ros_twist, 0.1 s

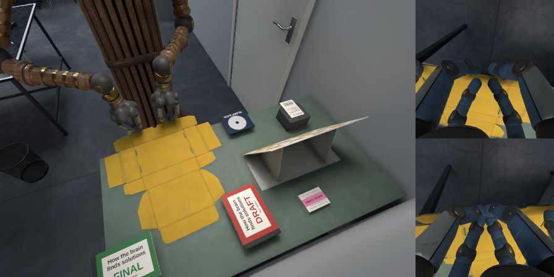R 423 -118 56, 13 18 -98, 65 73 22, 0, tips 0 -11 180, 10 -2 179, 3 8 182, -7 0 182. L 412 39 57, 15 -16 -97, -75 63 -22, 24, tips 0 22 179, 22 0 179, 0 -22 179, -22 0 178. Base. Camera 1152 -17 849, -55 21 -81, 38 92 -2

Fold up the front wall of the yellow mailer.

right_twist: {linear: {x: 0.000, y: 0.000, z: 0.000}, angular: {x: 0.00, y: 0.00, z: 0.00}}
right_gripper: {position: 0.000}
right_thumb: {thumb_x: 0.000, thumb_y: -0.210, thumb_z: 0.130}
right_index: {index_x: 0.220, index_y: 0.000, index_z: 0.170}
right_middle: {middle_x: 0.000, middle_y: 0.230, middle_z: 0.180}
right_ring: {ring_x: -0.230, ring_y: 0.000, ring_z: 0.180}
left_twist: {linear: {x: -0.010, y: 0.000, z: 0.010}, angular: {x: 0.00, y: 0.00, z: 0.00}}
left_gripper: {position: 0.041}
left_thumb: {thumb_x: 0.000, thumb_y: 0.040, thumb_z: 0.000}
left_index: {index_x: 0.040, index_y: 0.000, index_z: 0.000}
left_middle: {middle_x: 0.000, middle_y: -0.040, middle_z: 0.000}
left_ring: {ring_x: -0.040, ring_y: 0.000, ring_z: 0.000}
cmd_vel: {linear: {x: 0.000, y: 0.000}, angular: {z: 0.00}}
